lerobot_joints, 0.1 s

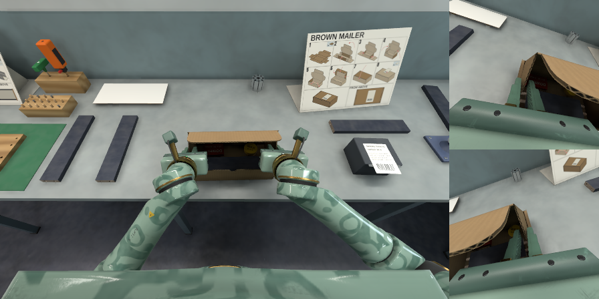R joints 14 28 -44 125 10 -89 83, 460 -150 128, 82 -1 -58, -4 -100 -5, 14. L joints 4 7 -35 121 -3 -84 64, 455 102 122, 81 2 -58, 5 -100 3, 14. Torso joints 379. Base. Head 0 55. Camera 124 0 605, 57 0 -82, 0 -100 0
{"right_j1.pos": 13.6, "right_j2.pos": 27.6, "right_j3.pos": -44.0, "right_j4.pos": 124.6, "right_j5.pos": 9.7, "right_j6.pos": -89.5, "right_j7.pos": 83.0, "right_grip.pos": 13, "left_j1.pos": 3.5, "left_j2.pos": 6.8, "left_j3.pos": -35.1, "left_j4.pos": 120.5, "left_j5.pos": -3.4, "left_j6.pos": -84.3, "left_j7.pos": 63.7, "left_grip.pos": 13, "t1.pos": 379.2, "forward.pos": 0.0, "left.pos": 0.0, "turn_left.pos": 0.0, "pan.pos": -0.1, "tilt.pos": 55.1}

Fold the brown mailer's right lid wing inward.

{"right_j1.pos": 12.9, "right_j2.pos": 28.1, "right_j3.pos": -43.8, "right_j4.pos": 125.8, "right_j5.pos": 9.8, "right_j6.pos": -89.8, "right_j7.pos": 83.0, "right_grip.pos": 13, "left_j1.pos": 2.8, "left_j2.pos": 7.0, "left_j3.pos": -35.0, "left_j4.pos": 121.8, "left_j5.pos": -3.3, "left_j6.pos": -84.8, "left_j7.pos": 63.6, "left_grip.pos": 13, "t1.pos": 379.2, "forward.pos": 0.0, "left.pos": 0.1, "turn_left.pos": 0.0, "pan.pos": -0.1, "tilt.pos": 55.0}
